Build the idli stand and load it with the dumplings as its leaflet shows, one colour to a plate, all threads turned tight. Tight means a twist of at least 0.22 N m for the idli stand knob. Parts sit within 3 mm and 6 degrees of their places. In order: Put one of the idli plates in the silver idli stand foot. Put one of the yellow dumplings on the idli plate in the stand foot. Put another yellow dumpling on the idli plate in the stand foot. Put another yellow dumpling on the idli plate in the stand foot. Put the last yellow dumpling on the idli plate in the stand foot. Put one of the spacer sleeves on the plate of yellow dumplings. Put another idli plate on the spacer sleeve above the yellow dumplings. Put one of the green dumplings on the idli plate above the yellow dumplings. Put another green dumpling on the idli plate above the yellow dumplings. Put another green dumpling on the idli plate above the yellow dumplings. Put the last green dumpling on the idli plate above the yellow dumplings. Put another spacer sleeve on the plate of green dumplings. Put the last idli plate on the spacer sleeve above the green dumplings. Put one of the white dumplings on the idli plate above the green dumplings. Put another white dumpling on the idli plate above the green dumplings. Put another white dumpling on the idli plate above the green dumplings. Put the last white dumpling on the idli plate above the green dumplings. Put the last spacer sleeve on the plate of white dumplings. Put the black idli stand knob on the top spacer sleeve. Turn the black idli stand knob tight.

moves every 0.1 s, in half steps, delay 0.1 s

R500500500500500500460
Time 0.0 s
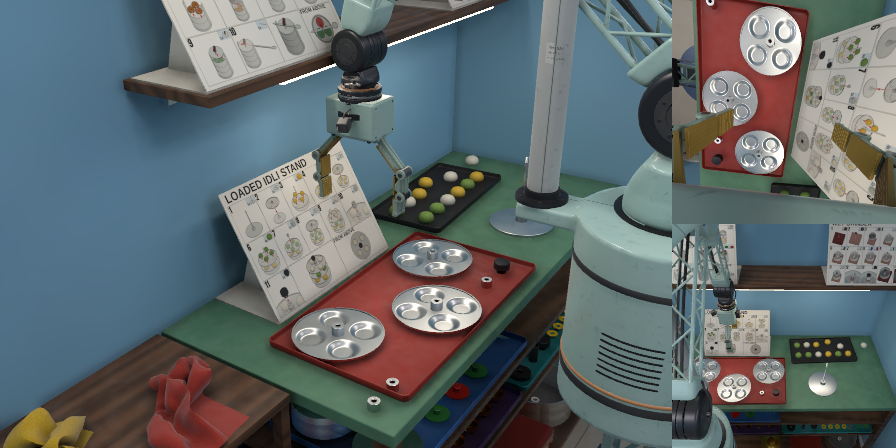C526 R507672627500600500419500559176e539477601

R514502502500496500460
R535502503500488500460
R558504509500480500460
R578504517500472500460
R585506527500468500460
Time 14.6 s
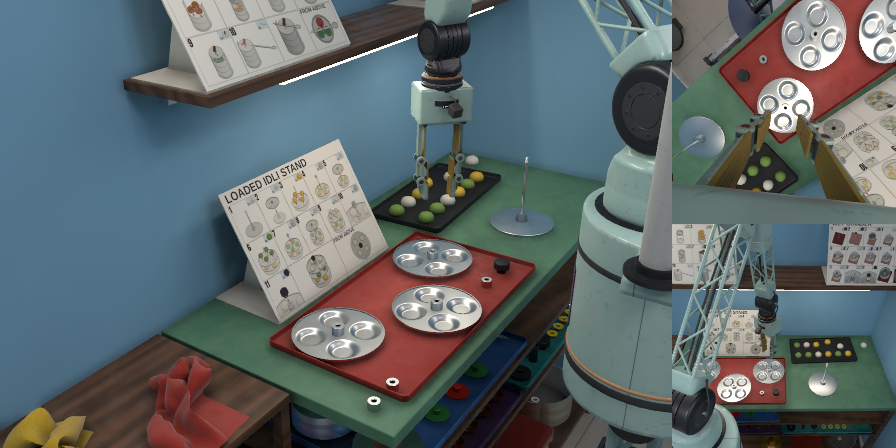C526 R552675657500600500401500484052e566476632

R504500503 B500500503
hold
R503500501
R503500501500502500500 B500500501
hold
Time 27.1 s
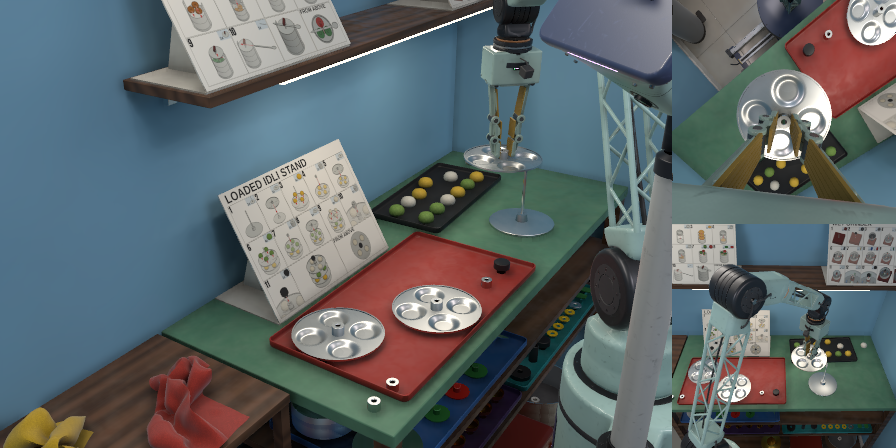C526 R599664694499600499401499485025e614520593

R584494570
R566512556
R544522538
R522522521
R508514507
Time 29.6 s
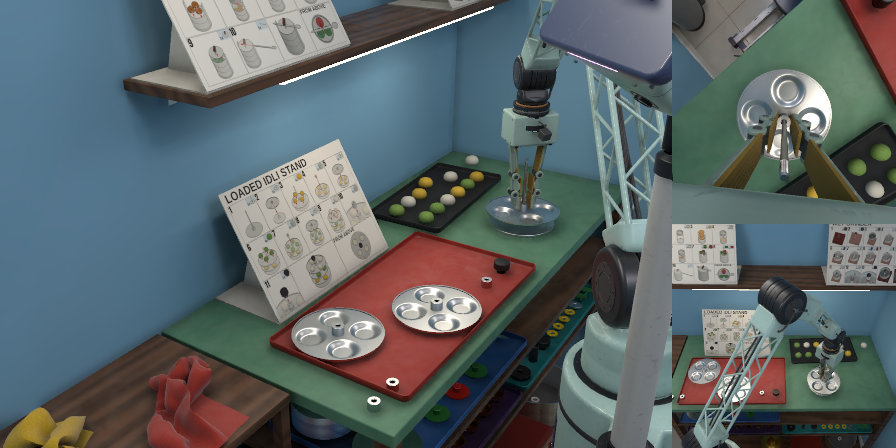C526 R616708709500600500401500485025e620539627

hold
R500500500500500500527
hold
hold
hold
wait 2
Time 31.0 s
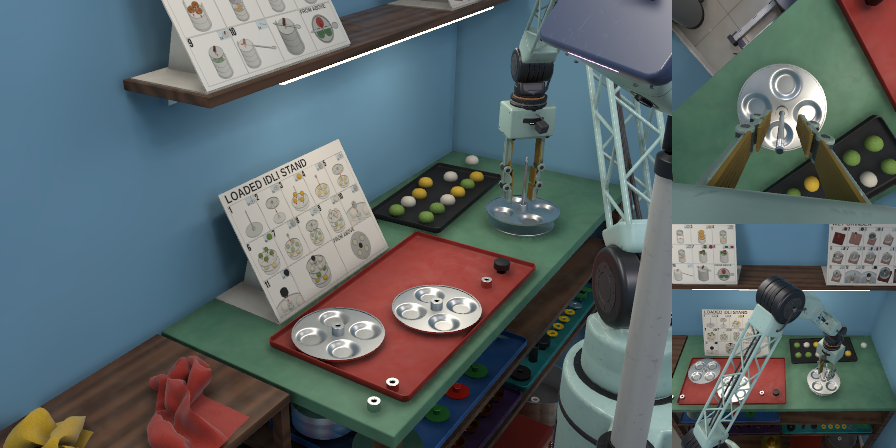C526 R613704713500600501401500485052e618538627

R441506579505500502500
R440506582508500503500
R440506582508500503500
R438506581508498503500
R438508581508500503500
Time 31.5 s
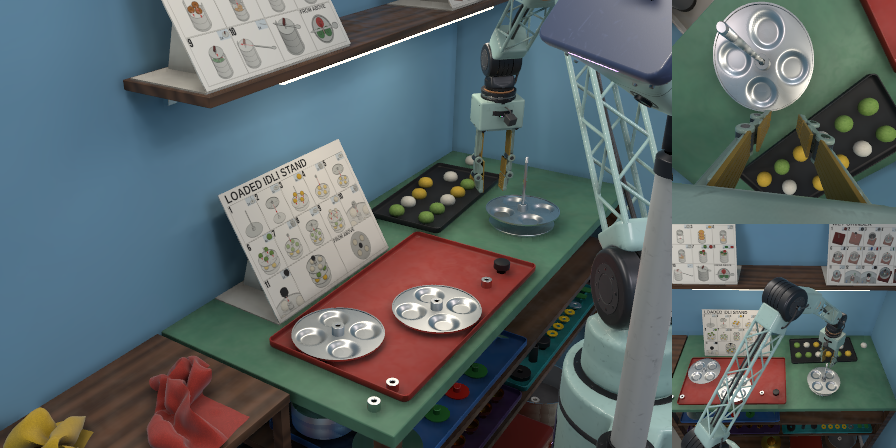C526 R597704734500600504401500485052e610548638

R441508579510500502500
R446510574510500502500
R456514560508500503500
R468516543
R482514522
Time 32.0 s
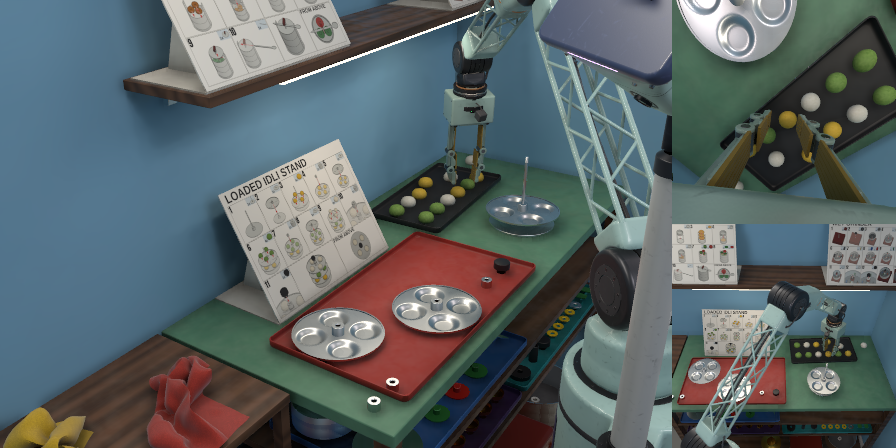C526 R582707753499600508401501485052e602559649

R495508507505500502500
hold
hold
hold
R501514502
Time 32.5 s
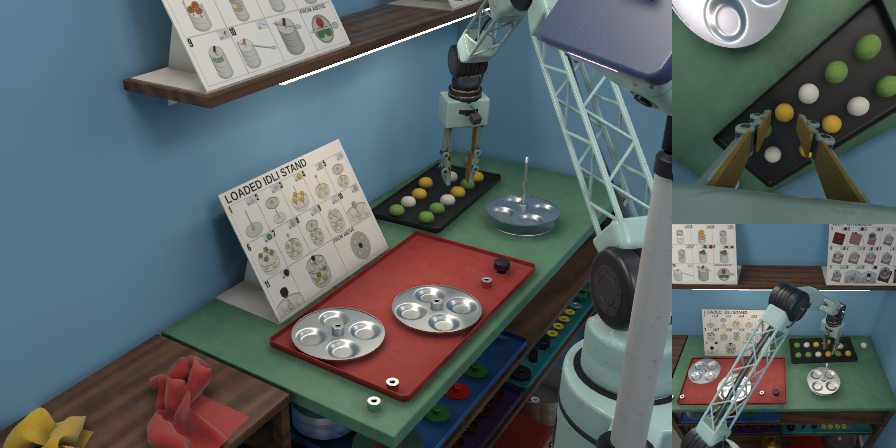C526 R580709756499599510401500485052e601561650

R499528503
R499536503
R500530500
R500520500
R500510500
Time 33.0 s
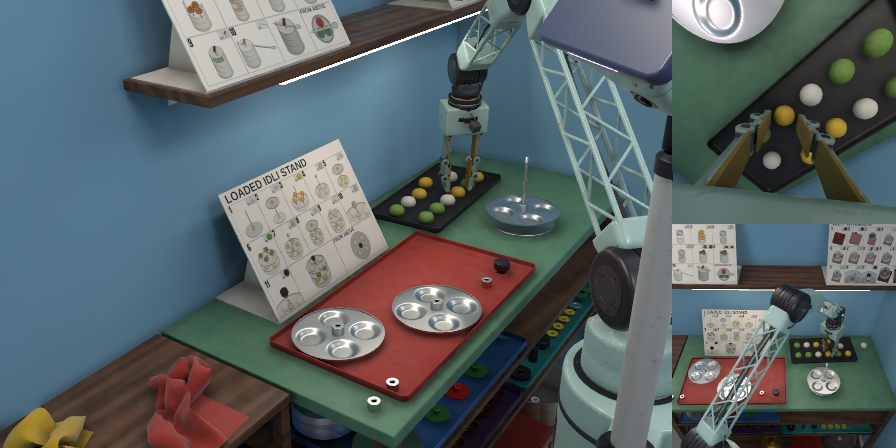C526 R580715756499599510401500485052e600564653

hold
hold
hold
R501500502500500500483
hold
R500500500
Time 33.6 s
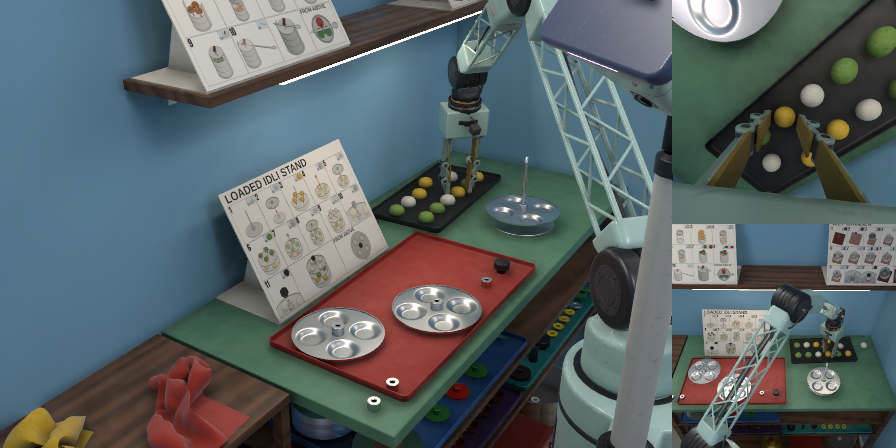C526 R580716756498599510401500485050e600564653

hold
hold
hold
hold
hold
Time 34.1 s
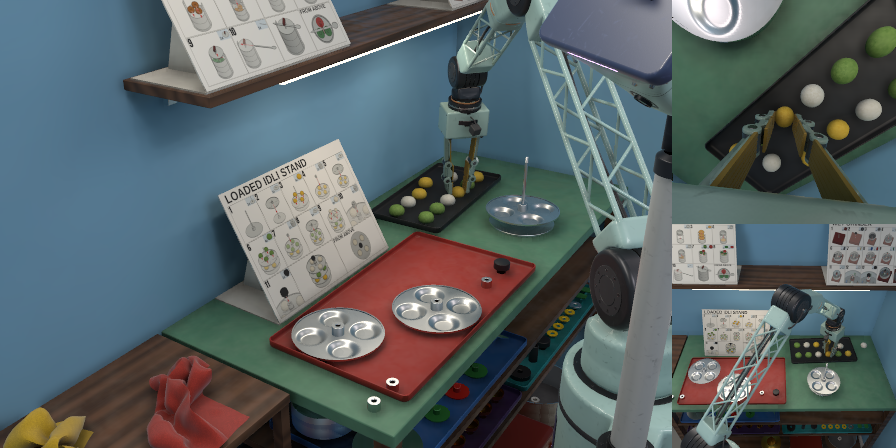C526 R580716756498599510401500485036e600564653

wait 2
R503482496
R511462490
R533454468500502500500
R553464449500504500500
R552478447500504500500
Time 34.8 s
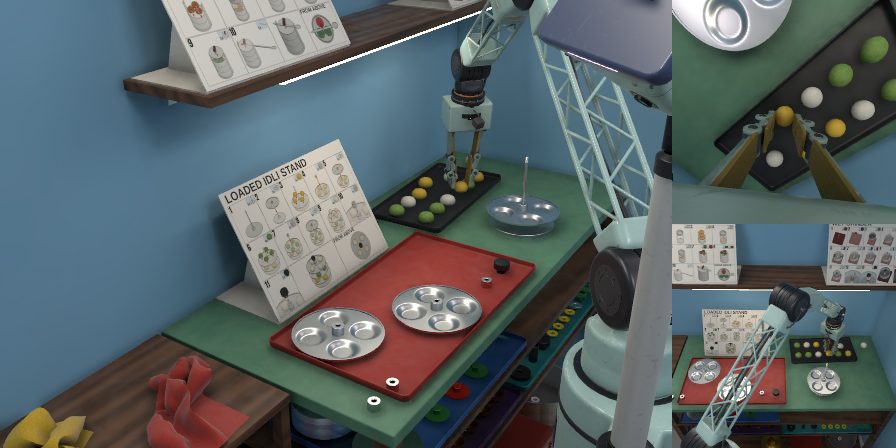C526 R583710753499599511401500485036e602559649

R528490470
hold
hold
R498498501
hold
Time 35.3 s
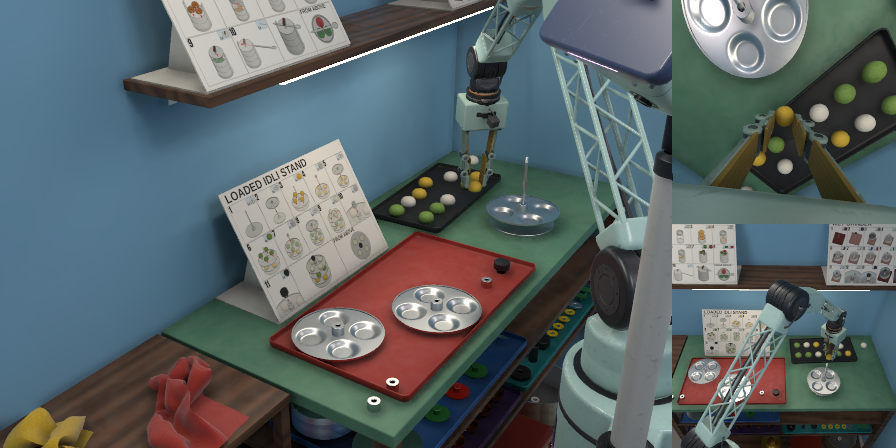C526 R590707747499599511401500487036e606553643

R500500500500500500500
hold
hold
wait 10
R515494486500502500500
R533488468
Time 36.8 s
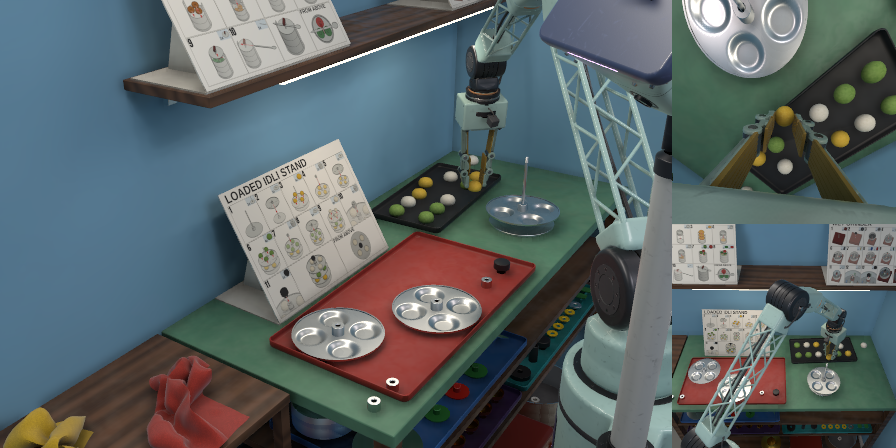C526 R590707747499599511401500487036e606553643

R554482448500504500500
R566482435498506501500
R572482430498508501500
R570484431497506499500
R557494444496504497500
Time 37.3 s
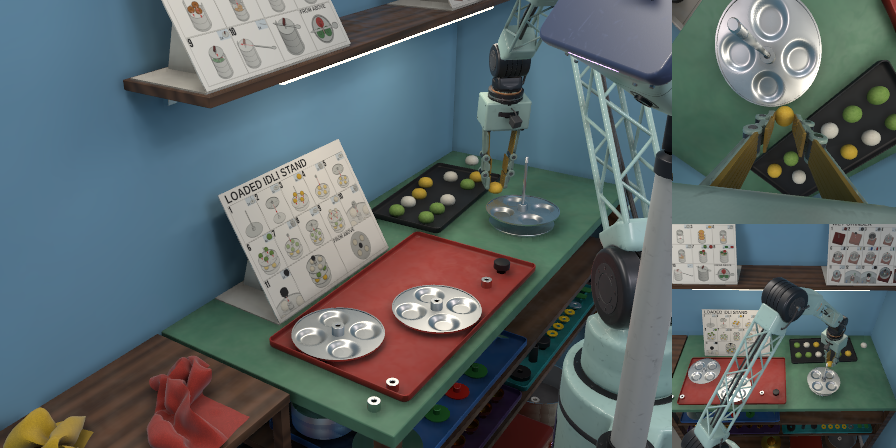C526 R604703733498599512400499492036e614543633

R543500461496504497500
R523506479
R508506494
hold
hold
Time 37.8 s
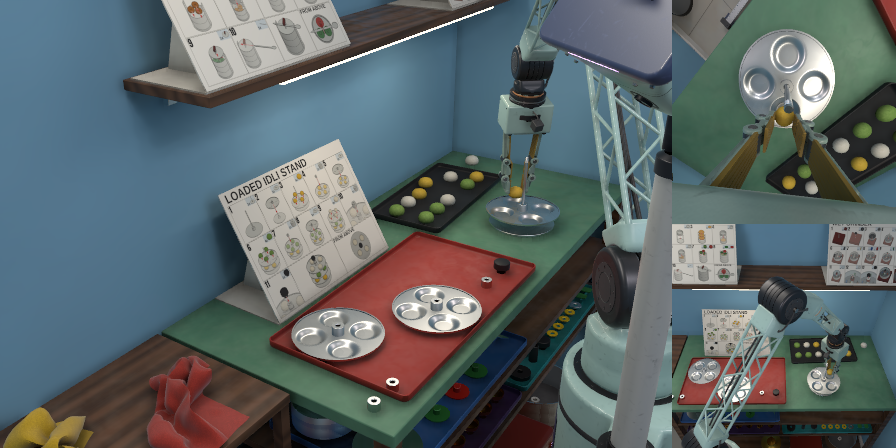C526 R614703724499599511400500494036e619539628

hold
hold
R500518500
R500532500
R500530500
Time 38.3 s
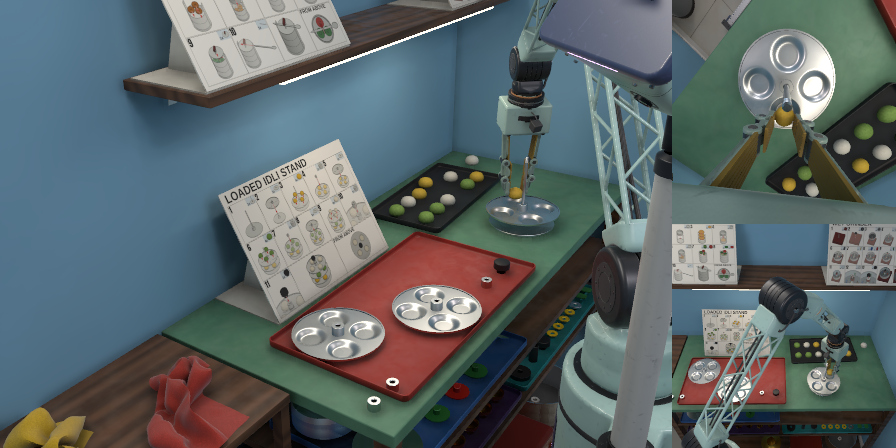C526 R614704724500599510400500494036e619540629

R499512498
R499504498
hold
hold
hold
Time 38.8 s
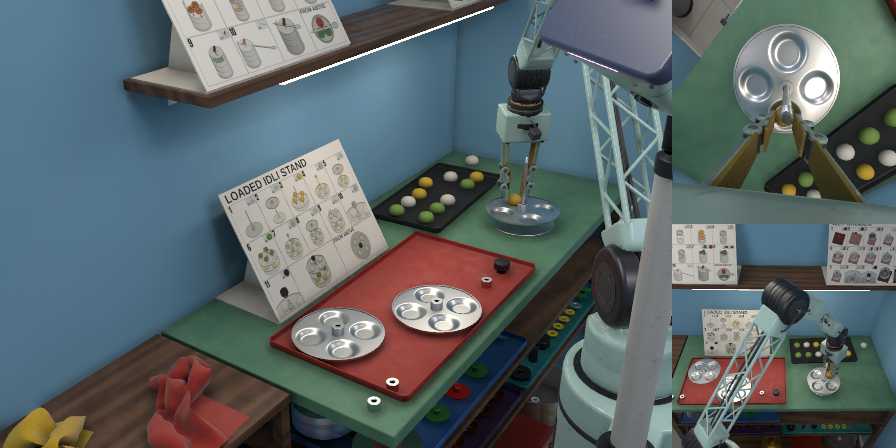C526 R614709724500599510400500494036e619542631

R500500500500500500516
hold
hold
hold
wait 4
R499478503
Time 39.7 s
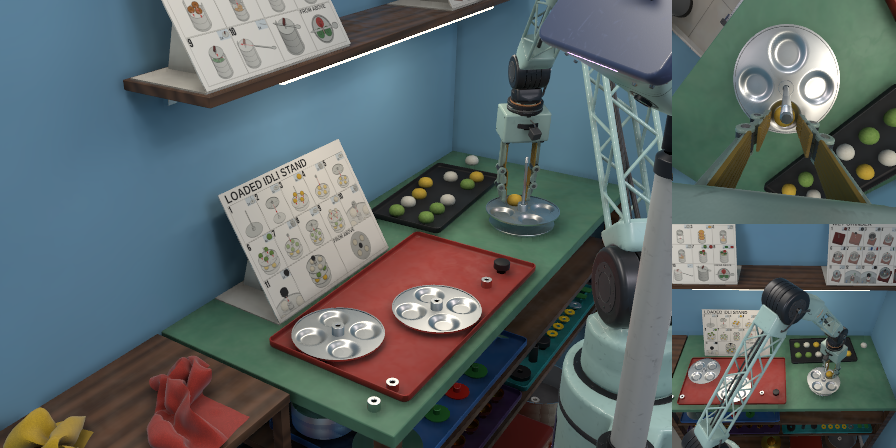C526 R614709724500599510400500494052e619542631

R497458513
R488458544
R480478580
R476498599
R476506604
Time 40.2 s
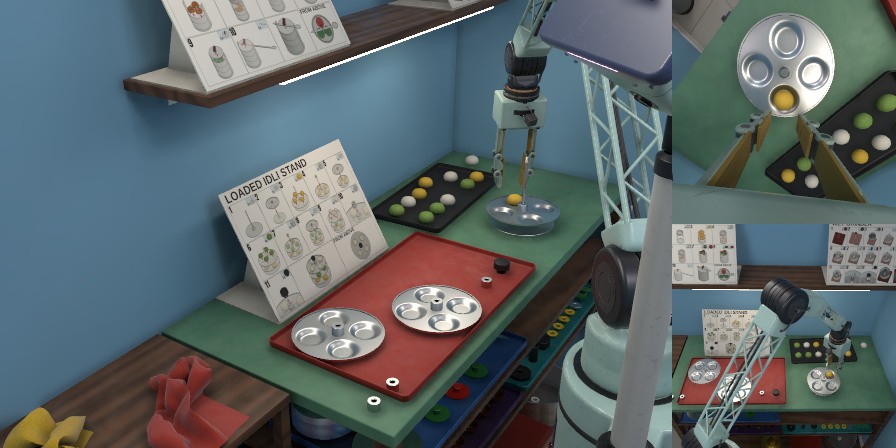C526 R611701733500599510400500494052e618543633

R475514607
R473514607
R474514605
R474514605505500502500
R474516605
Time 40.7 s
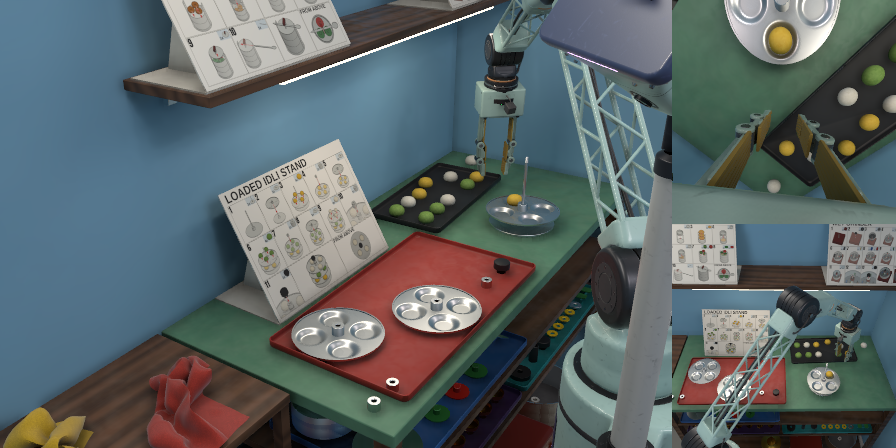C526 R605703760500600508400501494052e614560651

R475516598
R480518580
R487520558
R494516532
R497512513
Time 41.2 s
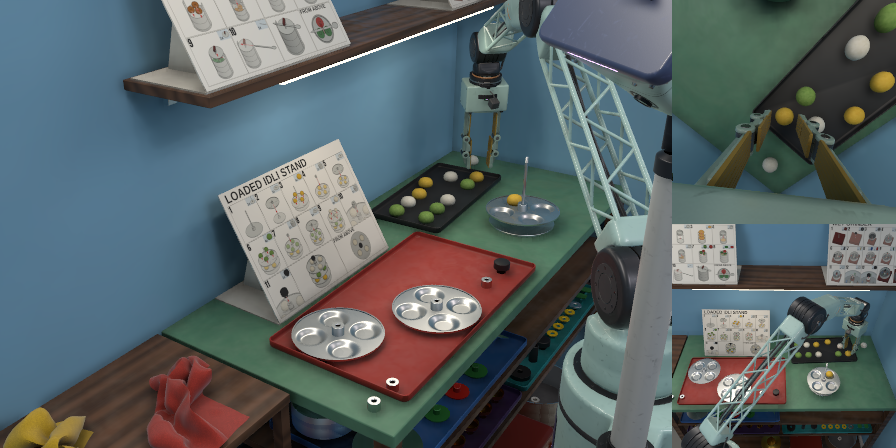C526 R599707782500600508400500494052e610579666

hold
hold
hold
hold
R500514500
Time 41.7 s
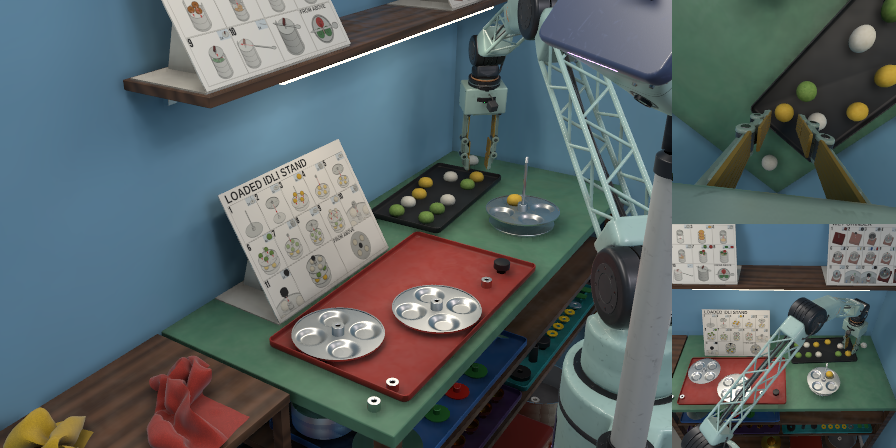C526 R598709783499599510400500494052e610579666

R500526500
R501534502
R501530502
R501522502
R500514500
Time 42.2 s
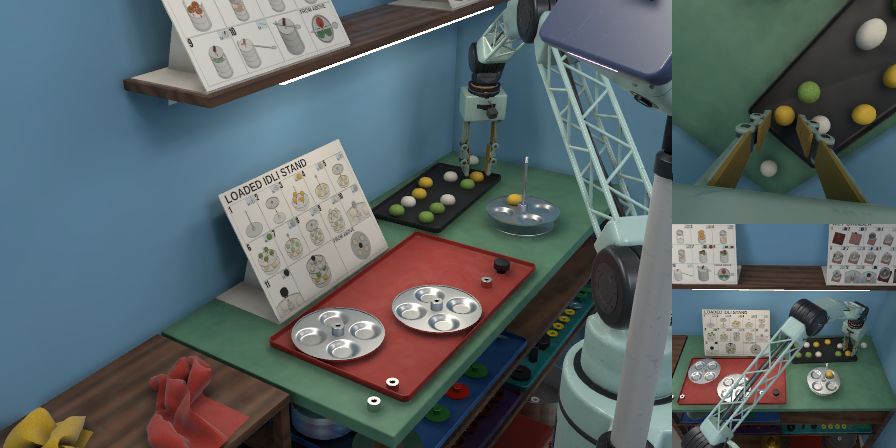C526 R599715784499599510400500494052e610582668

hold
hold
hold
R500500500500500500484
hold
hold
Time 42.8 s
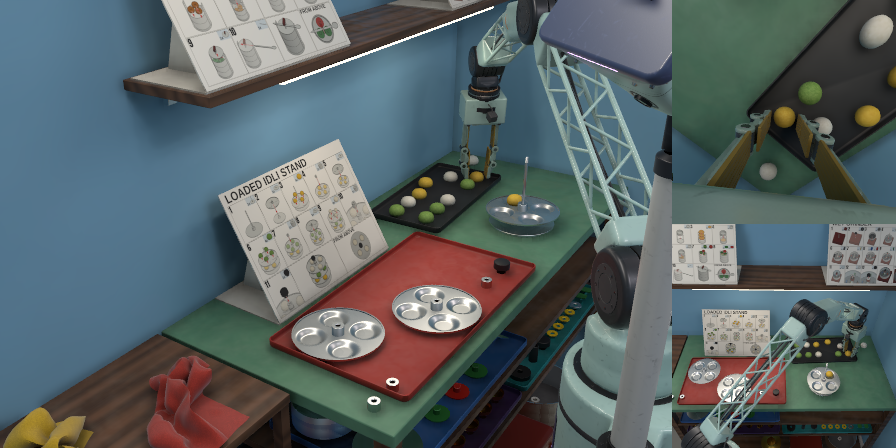C526 R599716784499599511400500494050e610582668

hold
hold
hold
hold
hold
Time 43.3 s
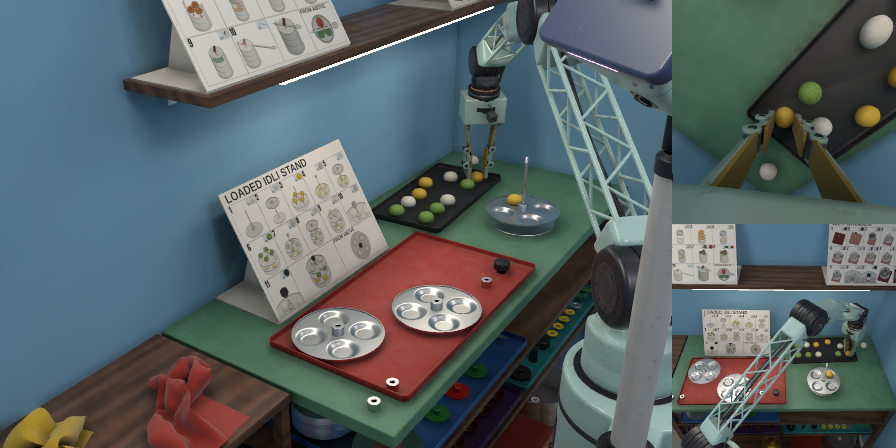C526 R599716784499599511400500494037e610582668

R499474498
R499450489
R499442453
R498456420
R497470396
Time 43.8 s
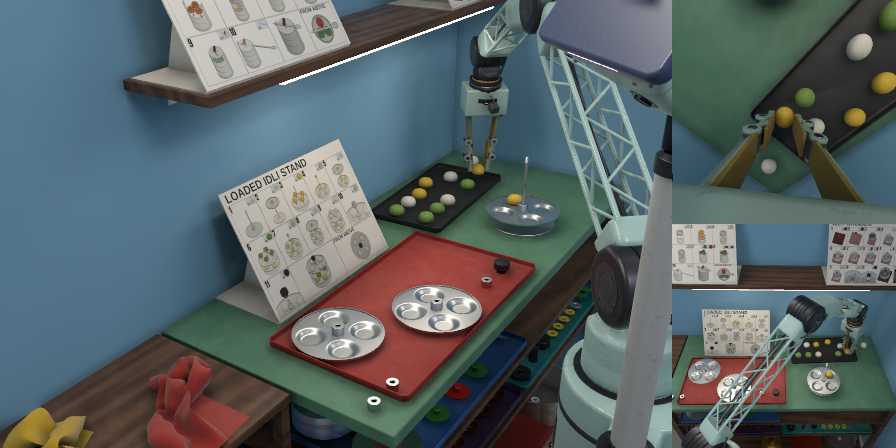C526 R598708777499599511400500494036e610575664

R496482390
R496492386
R494492386
R494492386493502499500
R496494386493502499500
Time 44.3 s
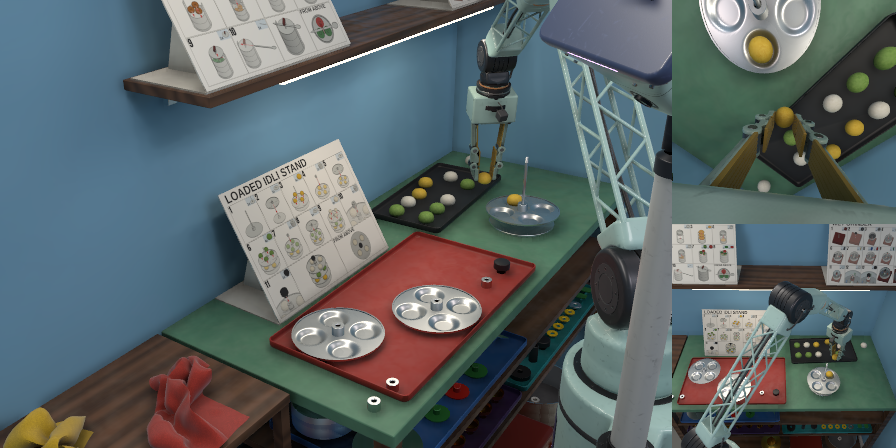C526 R598704748499599513400500495036e610553644

R497494387
R497492387
R497492387
R503492386
R517492391
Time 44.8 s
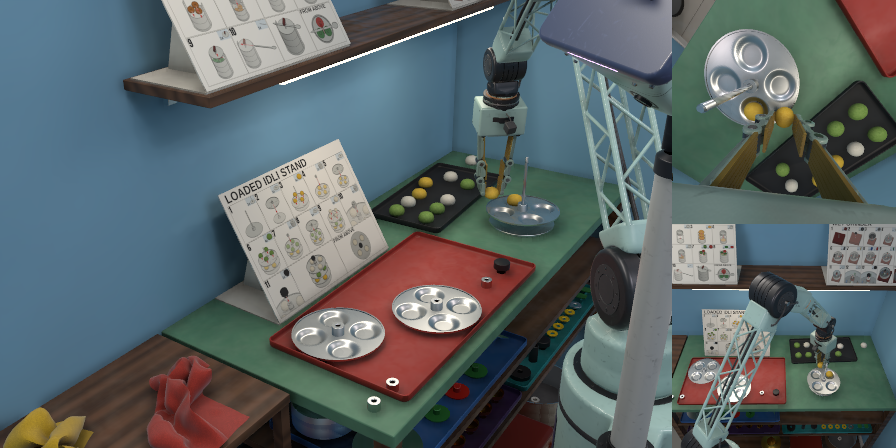C526 R597702718499599513400500496036e610538625

R535494400
R564498423
R586500448
R580508473
R562512485495502498500
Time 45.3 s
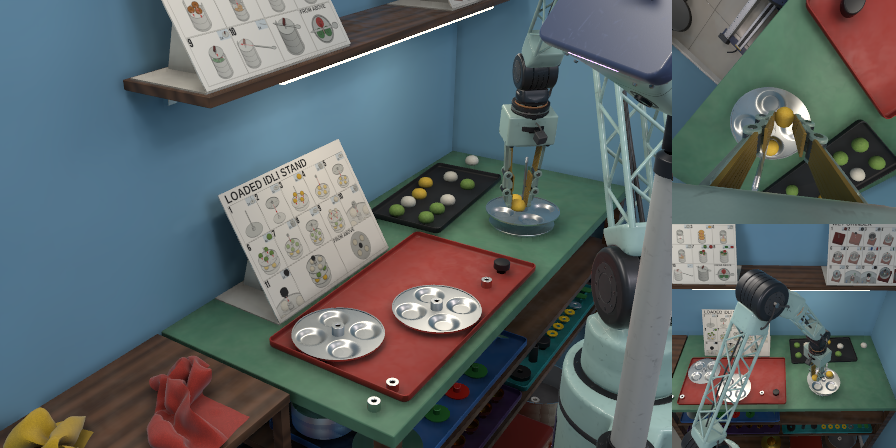C526 R612701697499599512400499495036e617528610

R534512496496502497500
R513508500
R501504502
hold
R500500500
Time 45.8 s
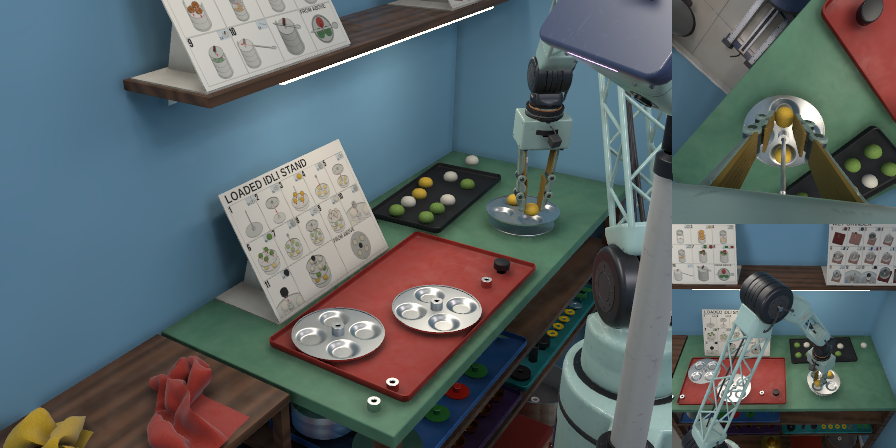C526 R618703696499599510400500496036e621528611

hold
R500504500
R500518500
R500530500
R500526500
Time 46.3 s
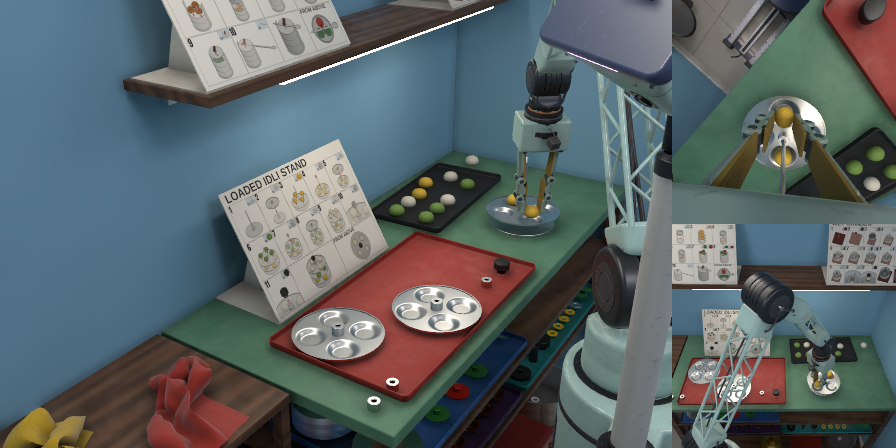C526 R618706696500599510400500496036e621529613

R500514500
R500504500
hold
hold
R500500500500500500516
hold
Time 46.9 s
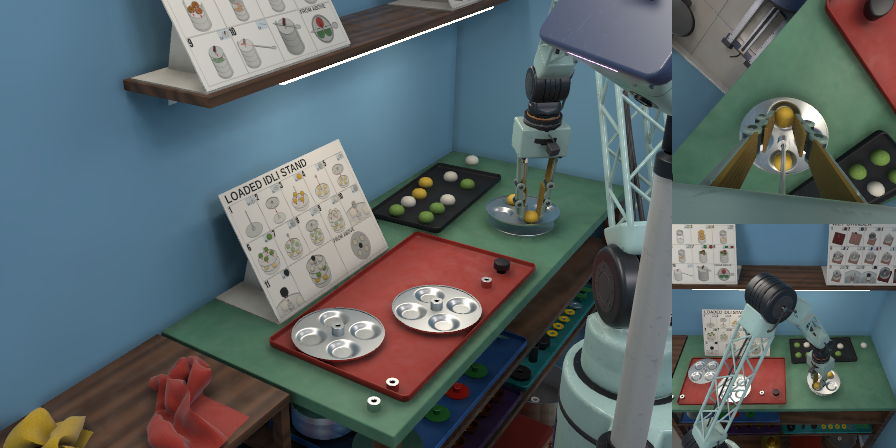C526 R618709696500599510400500496036e621531616

hold
hold
hold
hold
R500474504500498500500
R495452516503496501500
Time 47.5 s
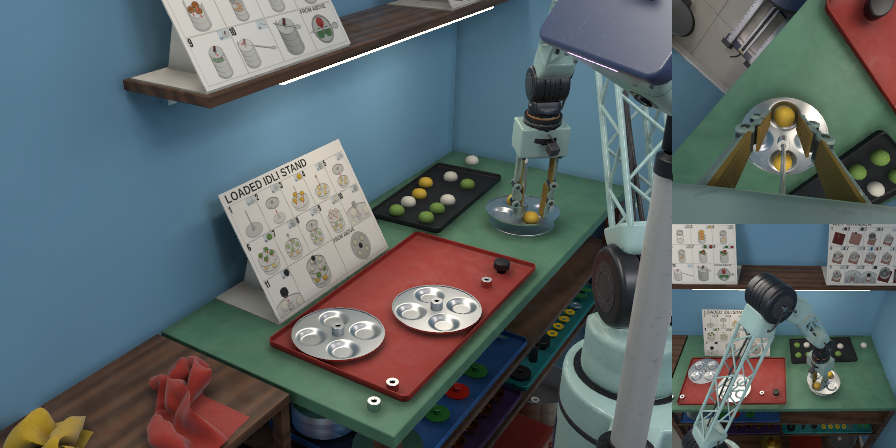C526 R618709696500599510400500496052e621531616

R484452548504486500500
R472474586504474500500
R461492605505468502500
R455498606508466503500
R443504600511466504500
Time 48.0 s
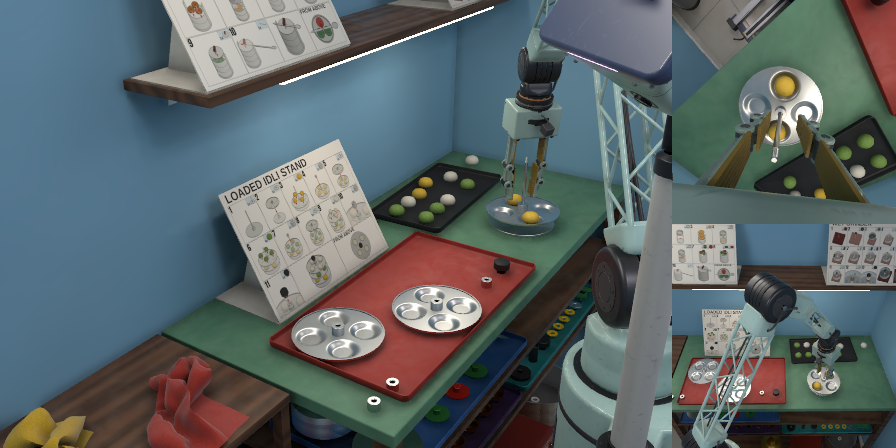C526 R612700711497599513402500480052e619532617

R430508593512466505500
R418510582512466505500
R408510571512464505500
R398512560513464507500
R396512552513466509500
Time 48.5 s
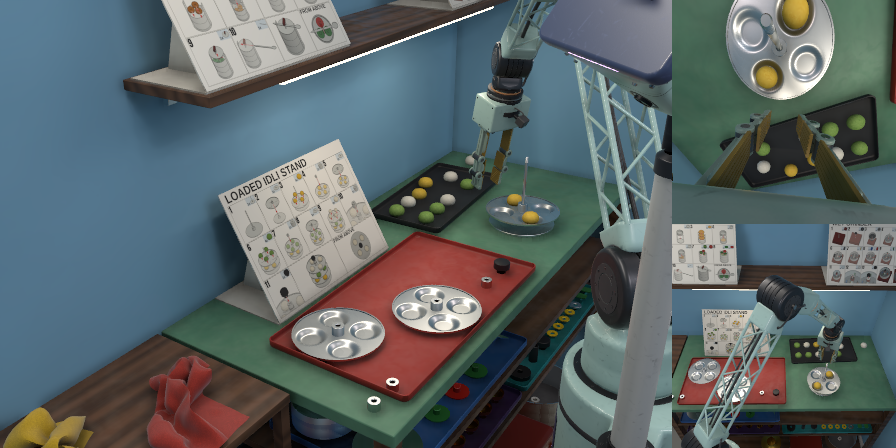C526 R593701734490598517413500450052e612542631

R394512551512468510500
R393512549509468509500
R395514550509468509500
R398514547509468509500
R417516540507474510500
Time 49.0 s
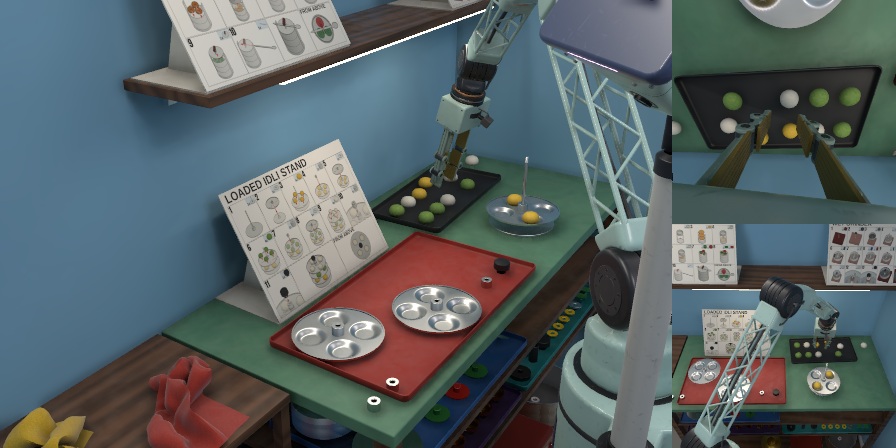C526 R566705748481596518432500427052e602551640

R437520527504482509500
R469516513504490509500
R487510506
R498504501
R500504500
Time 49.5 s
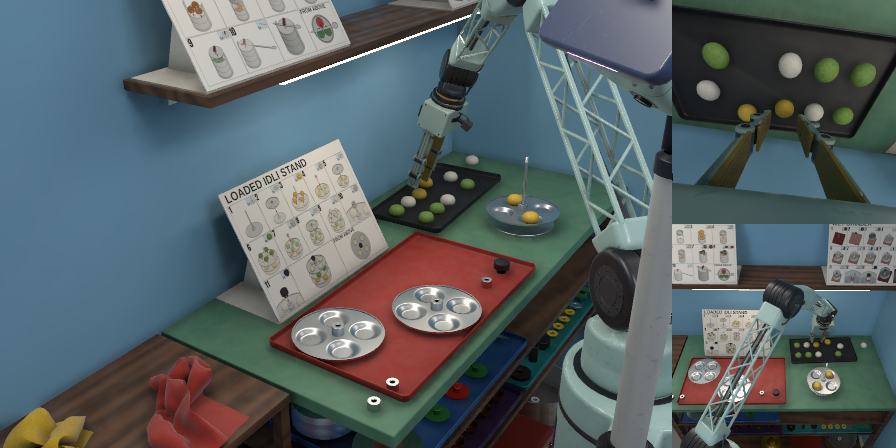C526 R553708754474595518443500418052e597558646

hold
hold
R500514500
R500528500
R500536500
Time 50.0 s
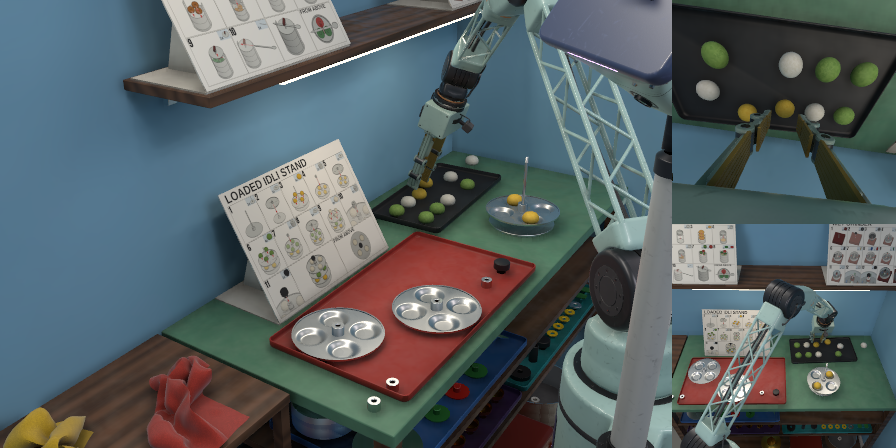C526 R553709754473594518443500418052e597558647

R500530500
R500518500502500499500
R500510500
hold
hold
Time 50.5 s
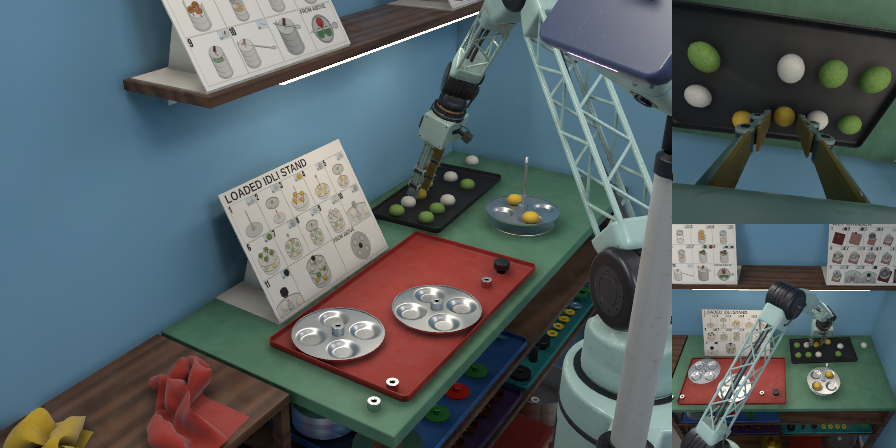C526 R553716754473594519443500418052e597561649

R500500500500500500483
hold
hold
hold
hold
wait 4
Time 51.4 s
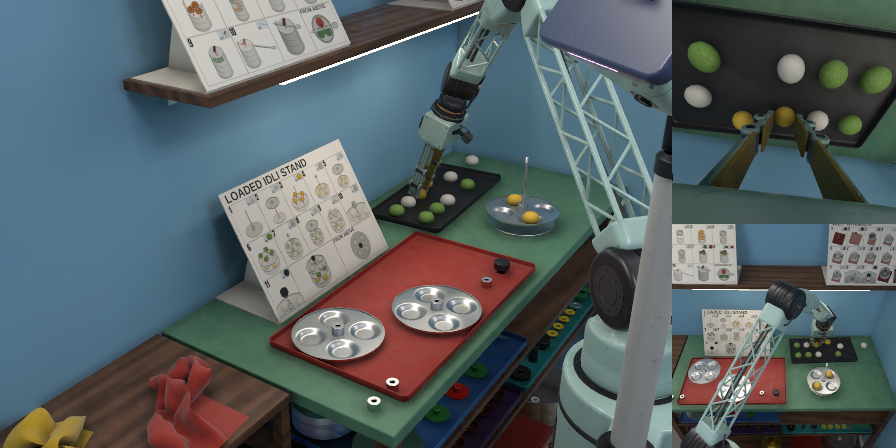C526 R553716754473594519443500418039e597561649

hold
hold
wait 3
R506478495500498500500
R516458483500496500500
R544454458500490500500
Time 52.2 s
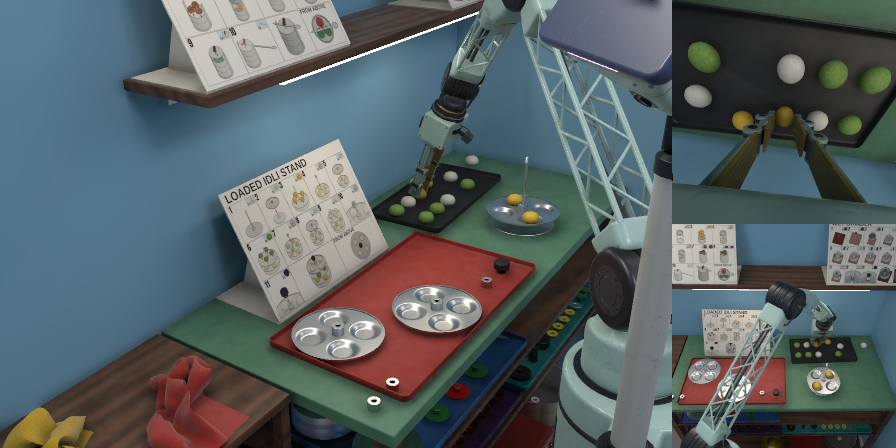C526 R553715753473595518444500417036e597560649

R566470435498482501500
R579478425498478501500
R581482421497476499500
R582486418496476497500
R583486420495478498500
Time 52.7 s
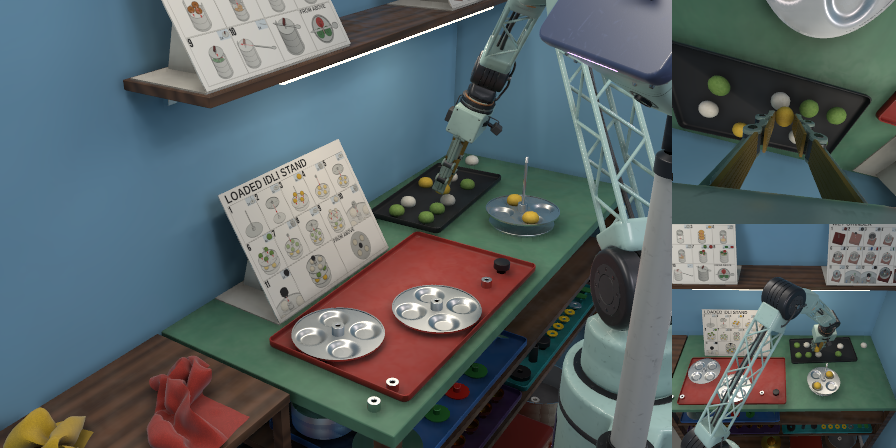C526 R570706738470594516457502410036e608548638

R583486420495478498500
R583486420495476498500
R581486421495476498500
R578488423495478498500
R562496437495482498500
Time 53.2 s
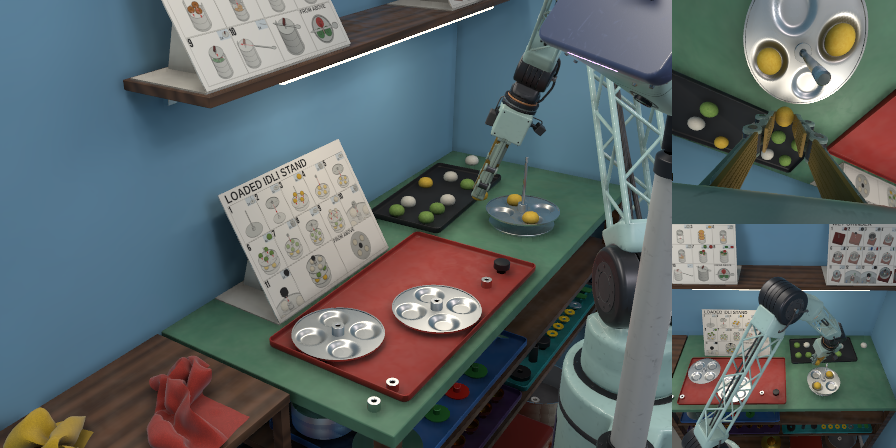C526 R592702717468594510476502403036e622538626

R546504454495486498500
R525510474
R509510491496496497500
hold
hold
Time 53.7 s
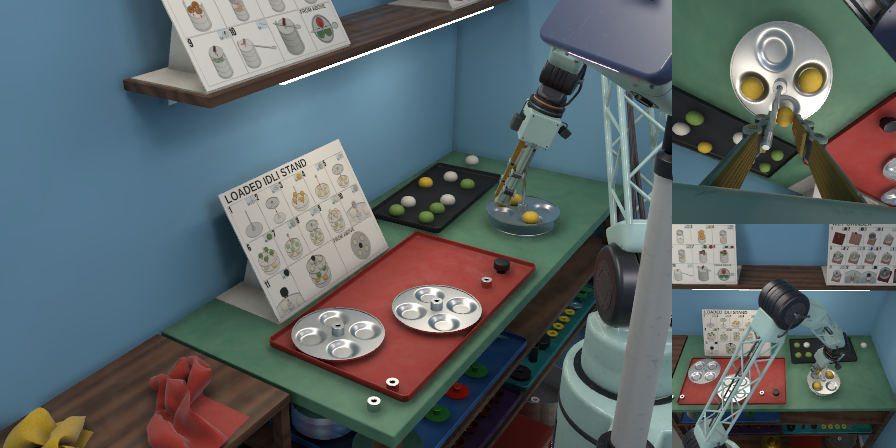C526 R602703707467594506486501401036e628535623

hold
R502518499
R502532499499500498500
R500530500
R500512500
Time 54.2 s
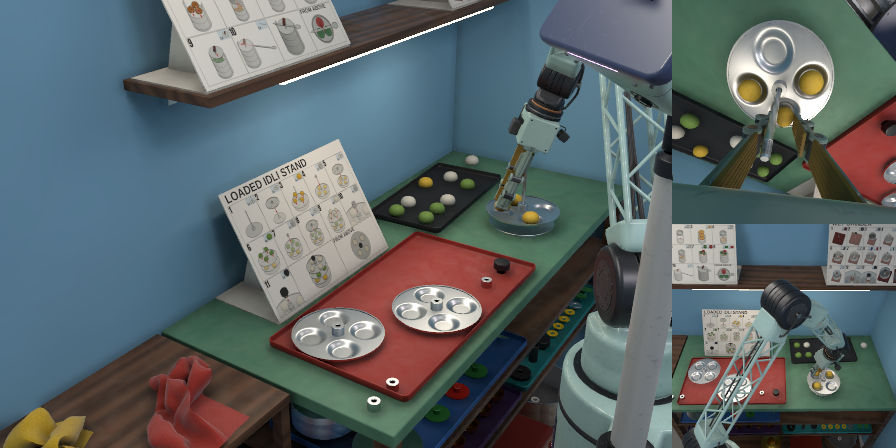C526 R602706707468595504486500401036e627537626

R502504499
hold
hold
hold
R500500500500500500516
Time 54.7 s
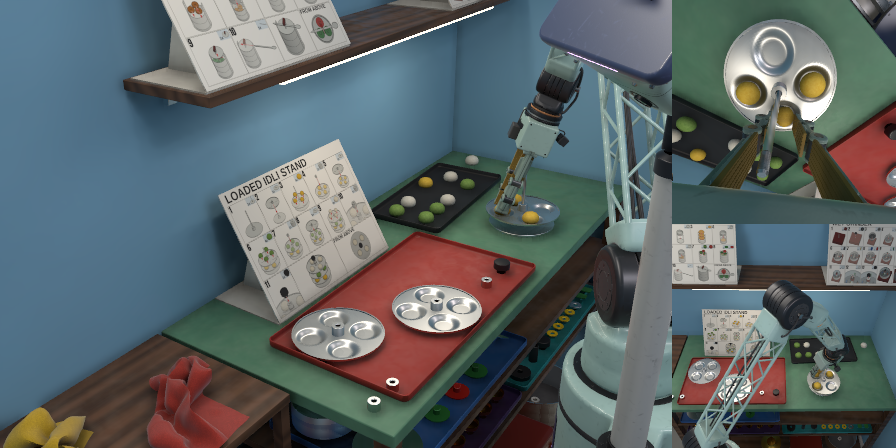C526 R602708707468595504486500401036e627538627

hold
hold
hold
hold
hold
R496476504
